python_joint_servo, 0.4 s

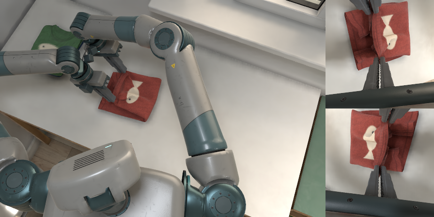R joints 100 -16 -118 65 -69 91 85, 572 100 80, -9 -38 -92, 18 90 -39, 6. L joints 84 50 -94 129 91 -64 65, 447 127 79, -8 -39 -92, -19 -90 39, 5. Torso joints 669. Base. Camera 12 -102 1163, 35 2 -94, 8 -100 0
right.servo_j([1.740, -0.271, -2.054, 1.132, -1.201, 1.580, 1.490])
right.gripper.move(0.006)
left.servo_j([1.463, 0.873, -1.641, 2.248, 1.582, -1.125, 1.135])
left.gripper.move(0.005)
torso.move(0.669)
base.move(0.000, 0.000, 0.000)

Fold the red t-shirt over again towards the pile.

right.servo_j([1.652, -0.315, -2.044, 1.037, -1.275, 1.621, 1.471])
right.gripper.move(0.007)
left.servo_j([1.406, 0.906, -1.675, 2.218, 1.548, -1.058, 1.067])
left.gripper.move(0.007)
